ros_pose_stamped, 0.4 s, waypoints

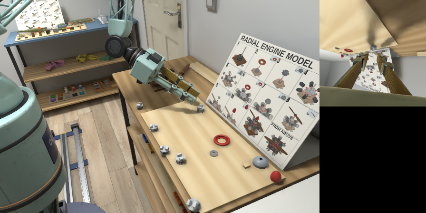R 666 -16 875, 61 -58 -53, 69 72 1, 36. Camera 293 -753 1353, 26 80 -53, 93 -36 -9
pose: {position: {x: 0.6660, y: -0.0157, z: 0.8745}, orientation: {x: 0.330, y: 0.810, z: -0.177, w: 0.450}}
gripper: {position: 0.0361}

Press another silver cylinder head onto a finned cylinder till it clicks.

pose: {position: {x: 0.6675, y: -0.0170, z: 0.8699}, orientation: {x: 0.327, y: 0.807, z: -0.182, w: 0.457}}
